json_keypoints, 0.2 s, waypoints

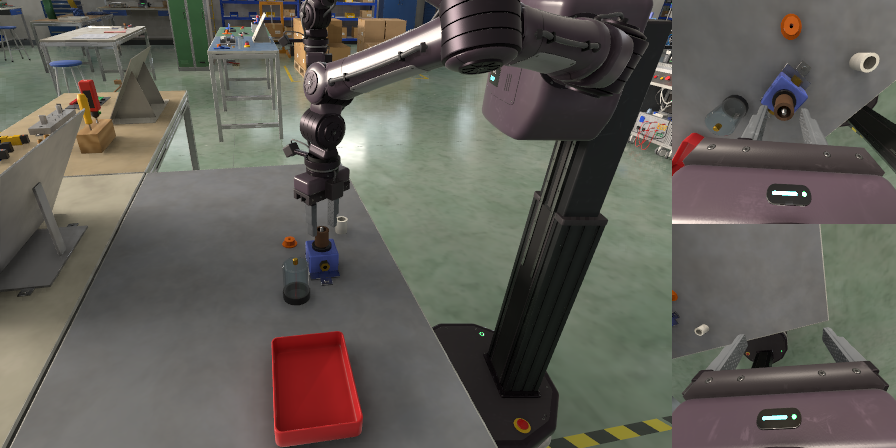R 553 -268 1125, 0 0 -100, 0 -100 0, 110. L 530 191 966, 0 1 -100, -73 -69 0, 46. Camera 523 923 1400, -3 -86 -51, -100 2 2
{"right": {"points": [553.1, -268.6, 1244.6, 552.9, -203.4, 1124.6, 552.9, -333.4, 1124.5]}, "left": {"points": [530.0, 189.8, 1085.7, 506.0, 167.8, 965.5, 554.3, 213.3, 965.8]}}

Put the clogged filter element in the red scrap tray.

{"right": {"points": [552.7, -268.6, 1244.7, 552.6, -203.3, 1124.8, 552.5, -333.3, 1124.6]}, "left": {"points": [529.9, 189.5, 1073.3, 506.0, 167.5, 953.1, 554.3, 213.0, 953.4]}}
